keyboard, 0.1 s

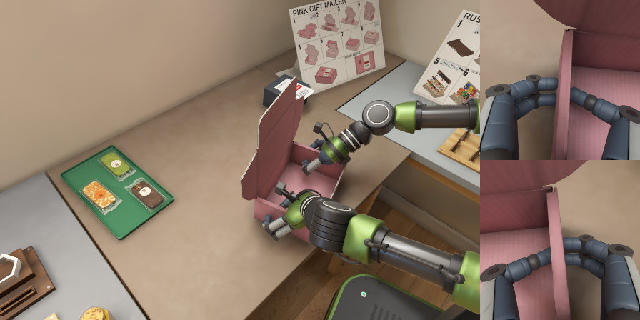R 189 672 649, -54 76 36, 51 -5 86, 4, tips 0 -12 126, 12 9 129, -12 9 129. L 80 668 448, -55 78 31, 49 0 87, 10, tips 0 18 126, 12 -9 129, -12 -10 128. Base. Camera 692, 1 72 70, 100 -1 0

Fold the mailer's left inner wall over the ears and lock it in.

R> x3 L> f2 x10
